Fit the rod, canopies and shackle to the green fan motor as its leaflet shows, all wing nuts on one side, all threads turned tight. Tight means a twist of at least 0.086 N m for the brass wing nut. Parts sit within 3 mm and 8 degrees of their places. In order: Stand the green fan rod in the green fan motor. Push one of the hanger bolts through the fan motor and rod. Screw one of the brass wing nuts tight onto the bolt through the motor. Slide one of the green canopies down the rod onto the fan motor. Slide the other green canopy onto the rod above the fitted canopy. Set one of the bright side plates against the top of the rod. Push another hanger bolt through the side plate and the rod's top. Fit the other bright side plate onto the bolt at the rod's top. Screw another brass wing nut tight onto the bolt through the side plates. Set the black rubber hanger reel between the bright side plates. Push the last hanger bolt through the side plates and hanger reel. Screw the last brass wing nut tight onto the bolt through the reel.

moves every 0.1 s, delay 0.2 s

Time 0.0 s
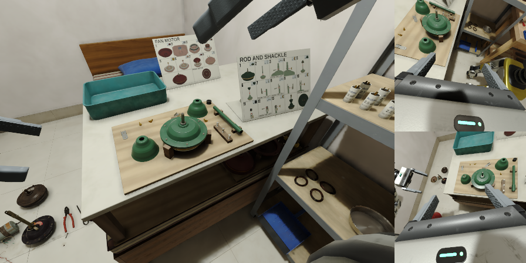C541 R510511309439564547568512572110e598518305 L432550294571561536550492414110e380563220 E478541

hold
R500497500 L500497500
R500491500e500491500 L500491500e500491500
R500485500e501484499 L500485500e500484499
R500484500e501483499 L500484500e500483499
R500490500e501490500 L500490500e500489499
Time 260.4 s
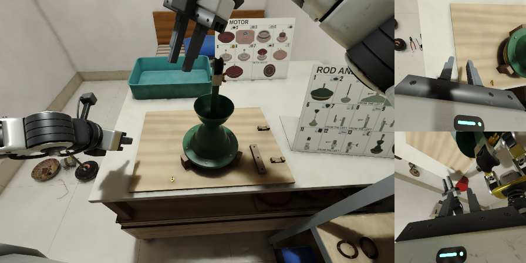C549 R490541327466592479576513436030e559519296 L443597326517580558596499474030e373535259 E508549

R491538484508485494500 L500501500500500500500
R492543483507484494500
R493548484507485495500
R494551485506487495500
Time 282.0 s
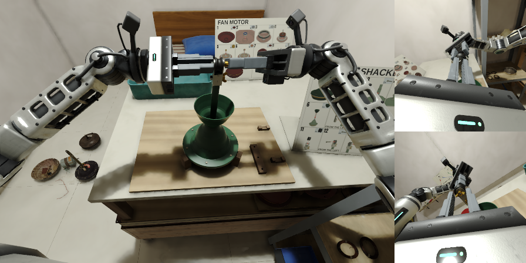C549 R516541332400500495495540592028e592569272 L508541332600500505505530405009e401566286 E508549

R500500500517500501500 L500500500440499497500
R500500500517499501500 L500500500440500497500
R500500501517500501500 L500500500440500497500
R500500501517500501500 L500500500440500496500e493480503
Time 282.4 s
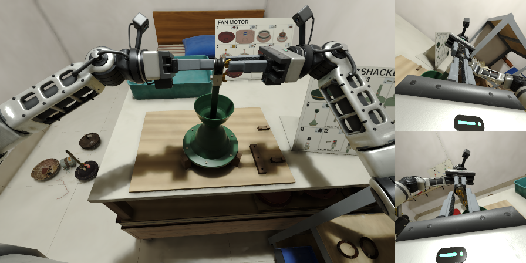C549 R516541332400500494495512599028e590570272 L508541332600500506505436424009e396557288 E508549

R500500499516500501500e493505500 L500501500440500496500
R500500500516500501500 L499501500441500497500
R499500500517500501500 L500500500441500497500
R500500500517500501500 L500500500440500497500
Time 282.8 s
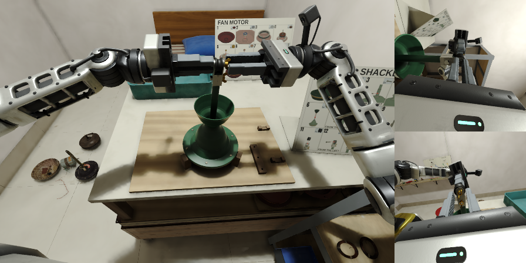C549 R516541332400500494494490599028e589572272 L508541332600500506500400491009e394551289 E508549

R500500500517500501500 L500500500440500497500
R500500500517500501500 L500500500441500497500
R500500500516500501500 L500500500441500497500
R500500500516500501500 L500500500440500497500
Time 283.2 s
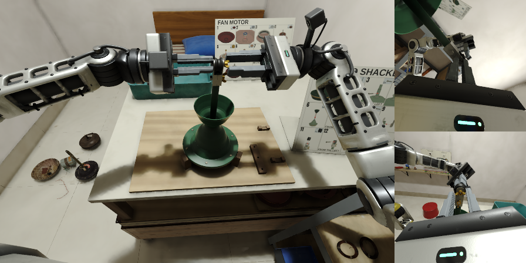C549 R516541332400500494495465593028e587573272 L508541332600500506496430572009e392544290 E508549

R497500500517500501500 L500500500440500496500
R494500500516500501500 L500500500445500496500
R496500500510500501500 L500500500465500498500
hold
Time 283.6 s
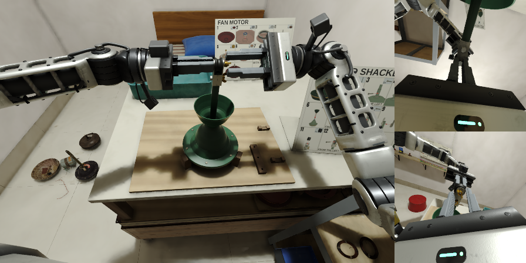C549 R515541332400500494495443582028e585574273 L508541332600500506494512599009e392537291 E508549

hold
hold
R499500500499500500472 L500500500500500500500
hold
hold
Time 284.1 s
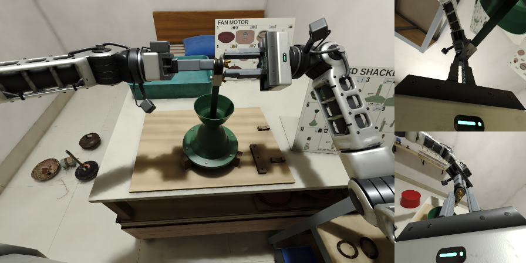C549 R514541332400500494496435576028e584574273 L508541332600500506495542591009e392535291 E508549

hold
R500500500499500500500 L500500500504500500500
R500500500493500499500 L500500500525500501500
R500500500487500499500 L500500500547500503500
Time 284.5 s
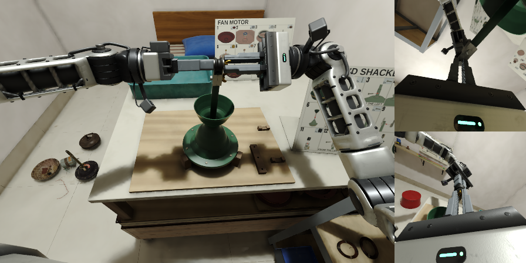C549 R514541332400500494496436577010e584574273 L508541332600501506495542591009e392535291 E508549

R500500500484500499500 L500500500558500504500
R500500500483500499500 L500500500559500504500
R500500500483500499500 L500501500559501503500
R500500500483500499500 L500501499560501503500
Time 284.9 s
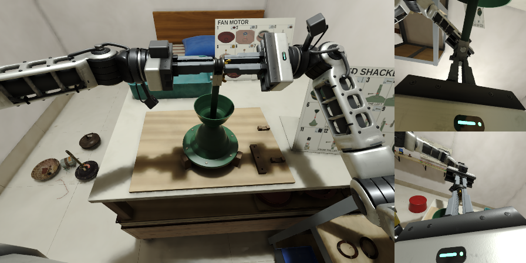C549 R514541332400500494495449586010e585574273 L508541332600501506494485599009e392539290 E508549

R500500500483500499500 L500500499560500504500
R500499500483500499500 L500500500560500504500
R500499500483500499500 L500500500559501504500
R500500500483500499500 L500501500559501503500
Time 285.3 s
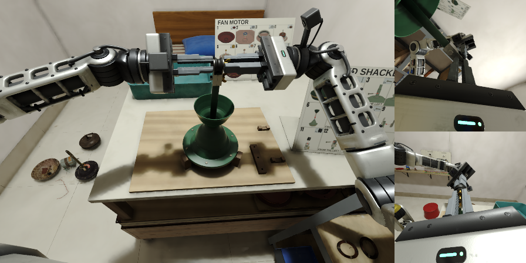C549 R514541332400500494495473596010e587573273 L508541332600501506497414551009e393546289 E508549

R500500500484500499500 L500501500560500503500
R500500500484500499500 L500500500560500503500
R500500500483500499500 L500500500559500504500
R501500500483500499500 L500500500559500504500e506514498
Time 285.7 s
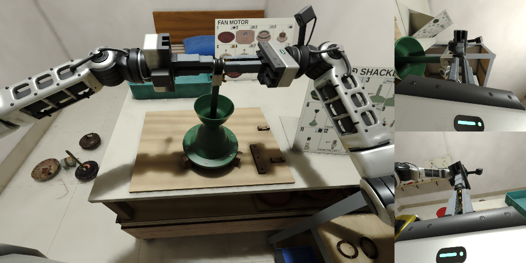C549 R514541332400500494494497600010e588572273 L508541332600500506502406465009e395554288 E508549

R500500500483500499500 L500500500560501504500
R500500500483500499500 L500500500560501504500
R500500500483500499500 L500501500560501503500
R500500500483500499500 L500500499559500503500
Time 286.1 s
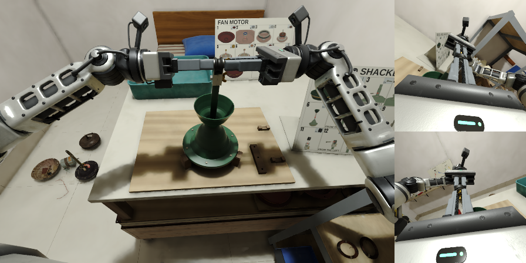C549 R514541332400500494495523597010e590570273 L508541332600501506506468406009e398560287 E508549

R500500500484500499500 L500500500559500503500
R501500501484500499500 L500500500560501504500
R501500501483500499500 L500501500560501504500e511513498
R500500500484500499500 L500501500556500503500
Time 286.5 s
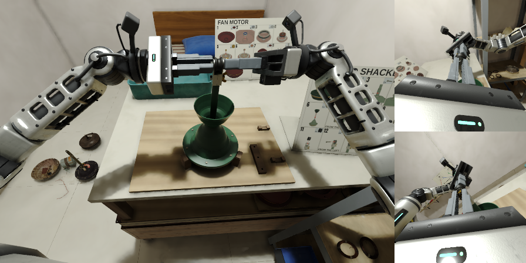C549 R514541332400500494495549587010e592569273 L508541332600500506504562421009e403570285 E508549

R500500500490500499500 L500501499535500502500
L500500500513500501500
hold
hold
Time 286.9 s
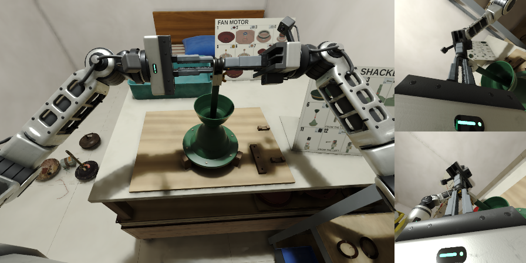C549 R514541332400500494496564577010e593568273 L508541332600500506502596473009e406573284 E508549

hold
R503500500507500501518 L500500499475501499500
R506500501514500501500 L500500500451500497500
R505500501517500501500 L500500500441500497500
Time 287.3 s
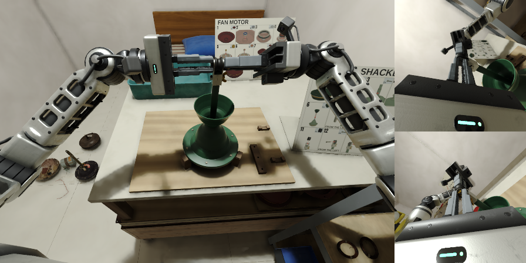C549 R514541332400500494496563577010e593568273 L508541332600500506502596471009e406573284 E508549

R501500500517500501500 L500500500440500496500
R500500500517500501500 L500500500440500496500
R500500500517500501500 L500500500440500497500e488481503
R500500500517500501500 L500500500440500497500
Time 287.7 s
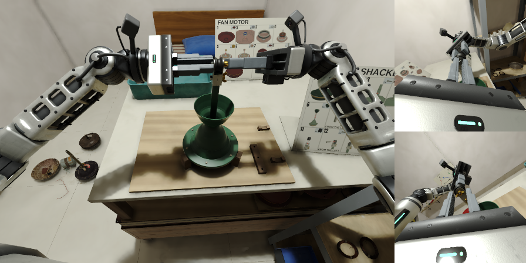C549 R515541332400500494495543590028e592569272 L508541332600500506505540408009e402568285 E508549

R500500499517500501500 L500501500440499497500
R500500500517500501500 L500501500440499497500
R500500500517500501500 L500500500440500497500
R500501500516500501500 L500501500440500496500
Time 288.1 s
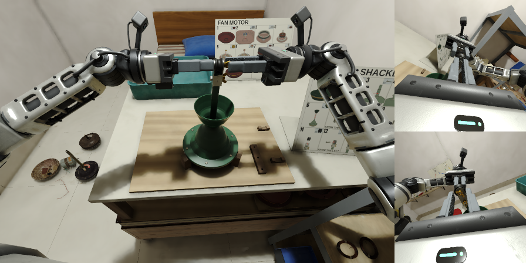C549 R516541332400500494495518598028e591570272 L508541332600500506505454412009e398560287 E508549

R500500500516500501500 L500500500441500496500
R500499500517500501500 L499500500441500497500
R500500500517500501500 L500500500440500497500
R500500500517500501500 L500500500440500497500
